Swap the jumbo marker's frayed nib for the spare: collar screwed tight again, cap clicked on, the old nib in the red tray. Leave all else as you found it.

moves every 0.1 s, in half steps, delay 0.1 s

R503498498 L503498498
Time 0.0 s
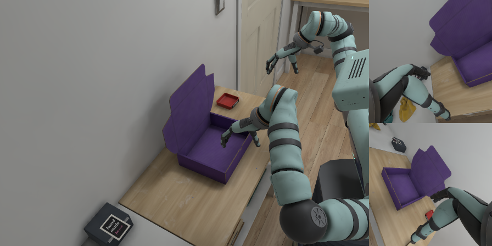C542 R575657481500600500402500519081t513490603i518589604m503590605e643647525 L526664401500600501598500481080t513510603i518411604m503410605e547643325

E509501
L502496499 E532504
L501496497 E565507
E597511
E620514
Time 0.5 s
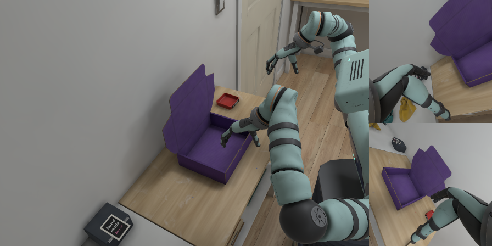C542 R575658481500600500402500519081t513490603i518589604m503590605e643648525 L526664401500600501598500481080t513510603i518411604m503410605e547643325

E631515
E627515
E609512
E578509
hold
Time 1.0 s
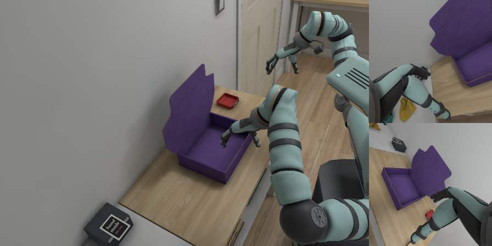C542 R575658481500600500402500519081t513490603i518589604m503590605e643648525 L526664401500600501598500481080t513510603i518411604m503410605e547643325

R502496499
hold
hold
hold
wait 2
R484500516508484503500t500504501i500496501m500496500
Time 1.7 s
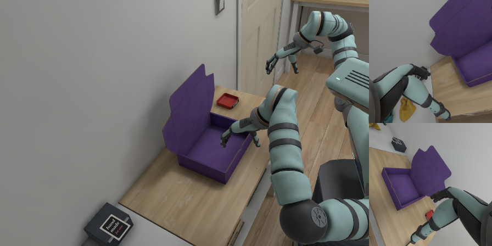C542 R575657481500600500402500519081t513490603i518589604m503590605e643647525 L526664401500600501598500481080t513510603i518411604m503410605e547643325

R460502535513466505500t500510501i500490501m500490500
R444506551518452508500t500511501i500487501m500488500
R435510560521442514500t500512500i500489500m500488500
R435512566521438518500t500511500i500489500m500488500
R438512569523438521500t500501500i500501500m500499500
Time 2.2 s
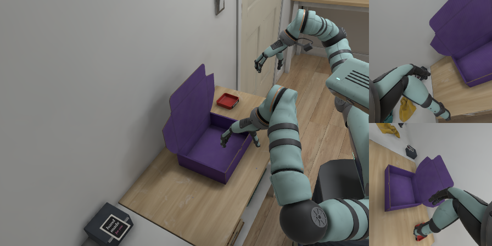C542 R563659492492599511402494484062t513502605i518575606m503577605e639656529 L525664401500600501598500481080t513510603i518411604m503410605e547643325

R440514570523438521500t501515499i500491499m500495499e442586516
R440516570524438523500t500502500i500499500m500497500
R438518569525440526500t500504500i500497500m500495500
R440522570526442524500t500512498i500491499m500495500
R440522570528446524500t502529492i499480496m500491498
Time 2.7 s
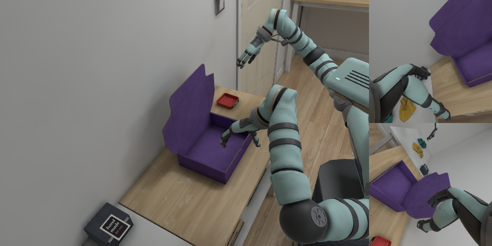C542 R544664513463591518431486429045t513511605i518569606m503569605e623679533 L525664401500600501598500481080t513510603i518411604m503410605e547643325

R439522572529450525500t500497500i500501500m500499500
R437522571528454524500e419520470
R436524569526458522500m500504501e417502465
R437524567527464520500
R440522564526470517500
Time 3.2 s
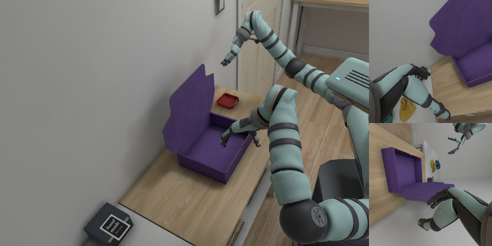C542 R525671533436576514474495404040t513514604i518566605m503566605e603686526 L525664401500600501598500481080t513510603i518411604m503410605e547643324

R451516549519480513500
R469508529514488509500
R487500512509494505500
hold
R503494497
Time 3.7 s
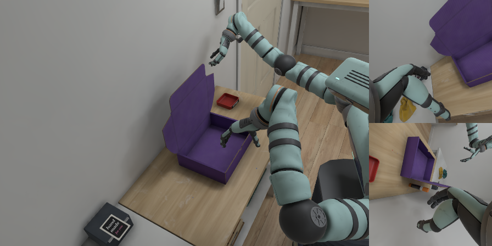C542 R513676545426567510493508401043t513511604i518567605m503567605e590675519 L525664401500600501598500481080t513510603i518411604m503410605e547643324

hold
hold
hold
R504494495
R507492492
R507492492
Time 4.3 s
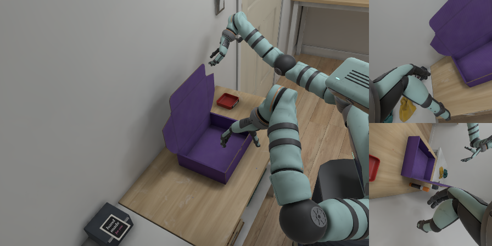C542 R513676545426567511492508401043t513511604i518567605m503567605e590675519 L525664401500600501598500481080t513510603i518411604m503410605e547643324

R506494496
hold
hold
L491514514500506500500
L477532530500512500500
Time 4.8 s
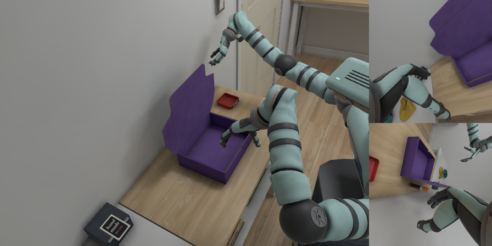C542 R513675545426566511492508401043t513511604i518567605m503567605e591676519 L525665401500600501598500480080t513510603i518411604m503410605e547643324

L464546543500516500500
L459556551500518500500
L458562555502518501500
L457562557501518503500
L457560557501518503500
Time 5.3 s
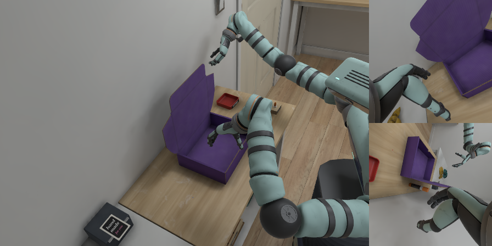C542 R513675545426567511492508401043t513511604i518567605m503567605e591676519 L514680415501600500594499465080t513510603i518411604m503410605e540658335

L458562555502518501500
L456562554502518501500
L455562556501518503500
L456562554501518503500
L458562553501518503500
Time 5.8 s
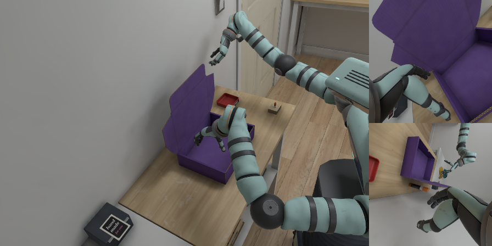C542 R513675545426566511492509401043t513511604i518567605m503567605e591676519 L501698432501600500586499449080t513510603i518411604m503410605e537675349

L462562548501516503500
L468560538501512503500
L483556519501508503500
L495552502
L500548494502500501500
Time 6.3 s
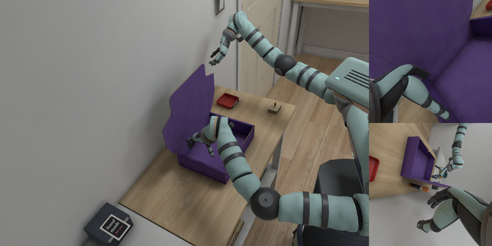C542 R513675545426567511492508401043t513511604i518567605m503567605e591676519 L493716442500600499580500440080t513510603i518411604m503410605e539685360

L501546492
L496536488
L491522482
L492510480
L493500483
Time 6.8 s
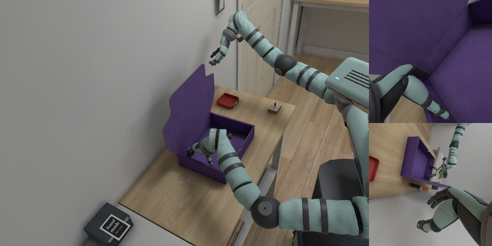C542 R513675545426566511492508401043t513511604i518567605m503567605e591676519 L491726439500600500580500440080t513510603i518411604m503410605e540692358

L498496489
L500496494
hold
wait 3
L503494497
L506492496
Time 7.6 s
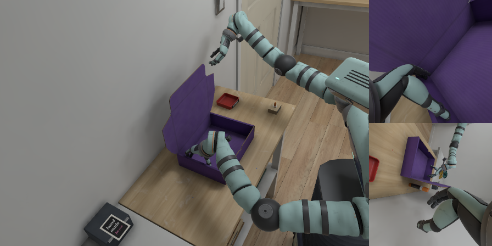C542 R513675545426566511492508401043t513511604i518567605m503567605e591676519 L490726437500600500580500440080t513510603i518411604m503410605e540692356

hold
hold
L491496482
L482496466
L476498454
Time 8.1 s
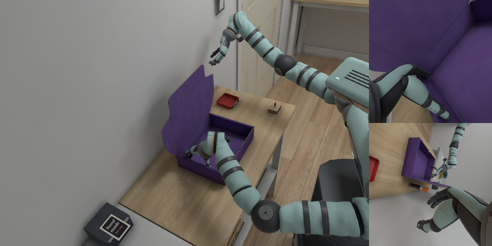C542 R513675545426566511492508401043t513511604i518567605m503567605e591676519 L489726435500600500580500440080t513510603i518411604m504410605e539692354

L468498445
L465496441
L466496440
L466496440
L466496440
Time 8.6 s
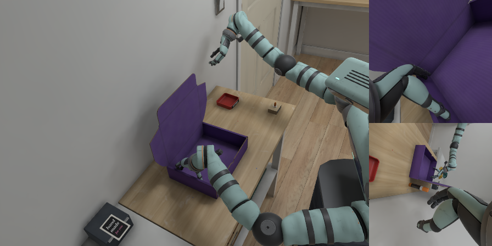C542 R513675545426566511492508401043t513511604i518567605m503567605e591676519 L478726418500600500580500440080t513510603i518411604m504410605e538693343

L466496440
L466496440
L466496440
L467496442
L468498445
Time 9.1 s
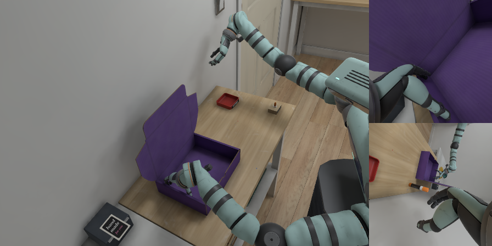C542 R513675545426566511492508401043t513511604i518567605m503567605e591676519 L469726403500600500580500440080t513510603i518411604m504410605e539693337

L473498450
L480496461
L488496475
L496496486
hold
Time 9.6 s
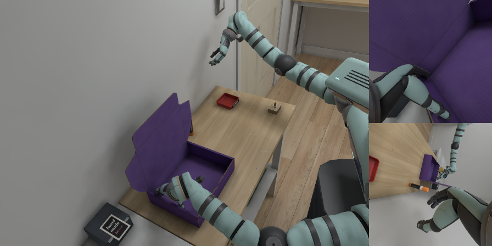C542 R513675545426566511492508401043t513511604i518567605m503567605e591676519 L463726393500600500580500440080t513510603i518411604m504410605e539692334

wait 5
L503498499
hold
L503496499
hold
E499501
E483506
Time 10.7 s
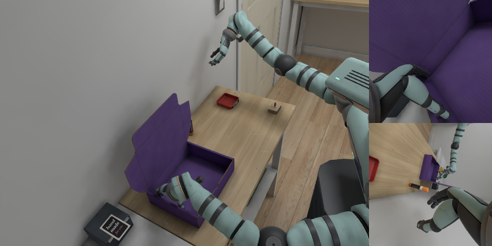C542 R513675545426566511492508401043t513511604i518567605m503567605e591676519 L462726393500600499580500440080t513510603i518411604m504410605e539692334

E454515
E420527
E392537
E377542
E376542
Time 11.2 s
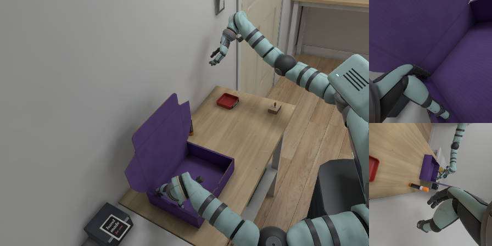C542 R513675545426566511492508401043t513511604i518567605m503567605e591676519 L462726393500600499580500440080t513510603i518411604m504410605e539692334

E391537
E421527
hold
hold
hold
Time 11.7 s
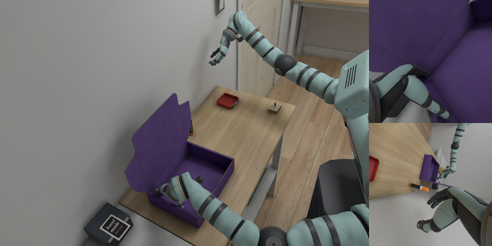C542 R513675545426566511492508401043t513511604i518567605m503567605e591676519 L462726393500600499580500440080t513510603i518411604m504410605e539692334

hold
hold
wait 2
R493498481492508493500 L504480500
R482502464484514486500 L505464502
R475504450478520480500 L505458502
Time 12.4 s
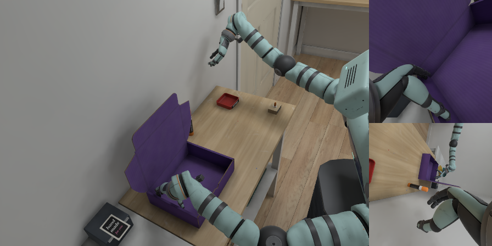C542 R511676542431571511487503401043t513511604i518567605m503567605e590676518 L463722394500600499580500440080t513510603i518411604m504410605e538690335

R467506440472528476500 L505454502
R463508436472530476500 L502456495
R461510432474530475500 L497460486502496499500
R460510431476532474500 L490474476502492499500
R459512429478534475500 L483488466500488500500
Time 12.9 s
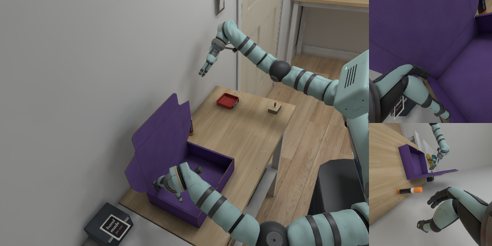C542 R502680526451587508461487409043t513511604i518567605m503567605e585679514 L462713392500600500581500442080t513510603i518411604m504410605e538686335

R457514430480534474500 L481500463500488500500
R456516428482534473500 L483510466500490500500
R456520426484534472500 L491522478501494502500
R455524424485536471500 L499532489
R455526424488536472500 L503536496
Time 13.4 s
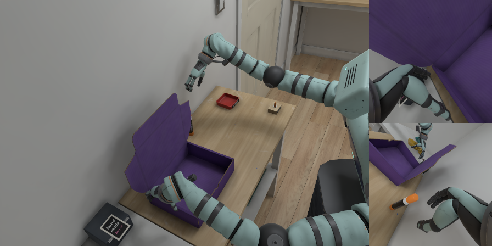C542 R489686507478598504430487430043t513511604i518567605m503567605e576679505 L457716385500600500586500449080t513510603i518411604m504410605e538686333

R456528428491532473500 L504536500
R466524443494526479500 L504530500
R480516461497518486500 L504524500
R494506479498508492500 L504512500
hold
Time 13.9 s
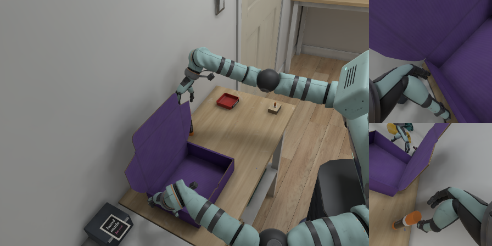C542 R479693491500600500413500450043t513511604i518567605m503567605e567672490 L457726385500600501586500449080t513510603i518411604m504410605e539691333

R508498498 L504496500
hold
R508500498
R512514501
R513532504
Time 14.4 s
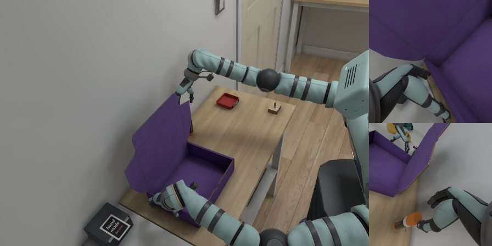C542 R479694491500600500413500450043t513511604i518567605m503567605e566671489 L457726385500600500586500449080t513510603i518411604m504410605e539691333

R512542505
R509544500
R506538499
R505528497
R505512497
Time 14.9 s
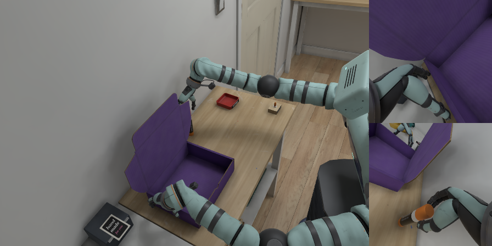C542 R480705492500600500413500450043t513511604i518567605m503567605e568682493 L457726385500600500586500449080t513510603i518411604m504410605e539691333

hold
hold
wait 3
R506498499
hold
hold
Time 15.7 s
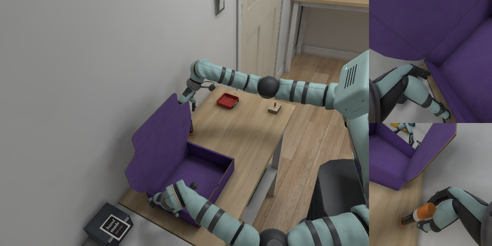C542 R480707493500600500413500450043t513511604i518567605m503567605e568683493 L457726385500600500586500449080t513510603i518411604m504410605e539691333

R506496499
hold
Rt500504500i500497500m500497500
R504494495t500506500i500495500m500495500
R504492495t500506500i500495500
Rt500505500i500495500m500495500
R505496497t500504500i500495500m500495500
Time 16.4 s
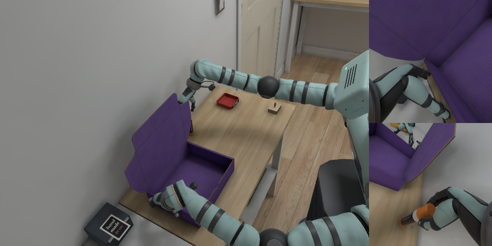C542 R480706492500600500413500450033t513517604i518562605m504562605e568683493 L457726385500600500586500449080t513510603i518411604m504410605e539691333

Rt500504500i500495500m500495500
Rt500504500i500494500m500495500
Rt500499500i500499500m500495500
Rm500495500
Rt500506499i500495499m500500499
